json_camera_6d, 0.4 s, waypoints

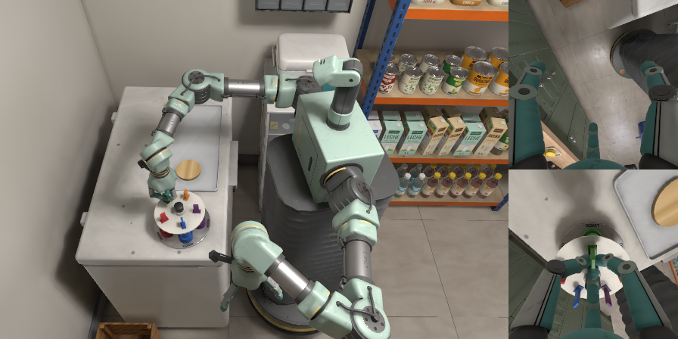R -304 91 1356, -6 57 82, 91 -31 28, 3, tips 0 -10 146, 8 5 147, -8 4 146. L -14 300 1014, -3 61 79, -21 -78 59, 142, tips 0 82 147, 71 -41 147, -71 -41 147. Base. Camera 1275, 3 -61 -79
{"right": {"position": [-0.304, 0.091, 1.356], "rotation": [-0.417, -0.757, 0.504, 0.907, -0.312, 0.282], "gripper": 0.003, "thumb": [0.000, -0.010, 0.146], "index": [0.008, 0.005, 0.147], "middle": [-0.008, 0.004, 0.146]}, "left": {"position": [-0.014, 0.300, 1.014], "rotation": [-0.977, 0.148, -0.151, -0.209, -0.780, 0.590], "gripper": 0.142, "thumb": [0.000, 0.082, 0.147], "index": [0.071, -0.041, 0.147], "middle": [-0.071, -0.041, 0.147]}, "base": [0.000, 0.000, 0.000]}

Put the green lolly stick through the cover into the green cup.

{"right": {"position": [-0.304, 0.097, 1.364], "rotation": [-0.417, -0.756, 0.504, 0.907, -0.311, 0.283], "gripper": 0.000, "thumb": [0.001, 0.002, 0.139], "index": [-0.004, -0.008, 0.138], "middle": [-0.002, 0.001, 0.143]}, "left": {"position": [-0.014, 0.300, 1.014], "rotation": [-0.977, 0.148, -0.151, -0.209, -0.780, 0.590], "gripper": 0.142, "thumb": [0.000, 0.082, 0.147], "index": [0.071, -0.041, 0.147], "middle": [-0.071, -0.041, 0.147]}, "base": [0.000, 0.000, 0.000]}
